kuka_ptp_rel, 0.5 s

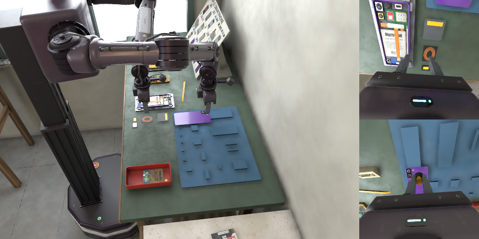R joints 97 25 -125 81 -59 10 -23, 535 -161 71, 0 0 -100, -15 -99 0, 16. L joints 82 0 -112 105 -71 -14 5, 285 -51 50, 0 0 -100, -16 -99 0, 51. Torso joints 837. Base. Camera 209 -1009 947, 16 67 -72, 97 -26 -2

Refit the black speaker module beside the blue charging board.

R: PTP_REL {A1 -0.09, A2 -0.18, A3 -0.01, A4 -0.23, A5 0.00, A6 0.07, A7 -0.02}
R: GRIP(0.0)
L: PTP_REL {A1 -2.35, A2 -11.86, A3 -3.54, A4 -1.49, A5 1.11, A6 -1.79, A7 10.66}
L: GRIP(75.1)
